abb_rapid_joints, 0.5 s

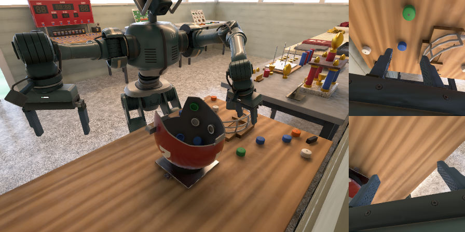R joints 105 61 -92 68 -88 103 -148, 503 -474 259, -1 -1 -100, -42 -91 1, 110. L joints 106 0 -127 48 -70 90 -44, 591 124 171, -1 37 -93, -99 -10 -3, 54. Torso joints 321. Base. Camera 1020 -420 556, -75 41 -51, 48 88 0
T_ROB_R: MoveAbsJ [105.1,61.0,-92.2,68.4,-87.7,103.4,-147.9], vmax, fine, tool0;
T_ROB_R: g_MoveTo 110.0;
T_ROB_L: MoveAbsJ [105.6,0.2,-126.6,48.3,-69.9,89.8,-43.8], vmax, fine, tool0;
T_ROB_L: g_MoveTo 53.6;
Set_torso [320.6];
Set_base [0.0,0.0,0.0];

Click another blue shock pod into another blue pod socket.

T_ROB_R: MoveAbsJ [105.2,61.0,-92.2,68.3,-87.7,103.5,-148.0], vmax, fine, tool0;
T_ROB_L: MoveAbsJ [94.7,7.2,-126.2,52.4,-88.0,87.6,-44.6], vmax, fine, tool0;
Set_torso [319.5];
Set_base [0.0,-0.1,0.0];
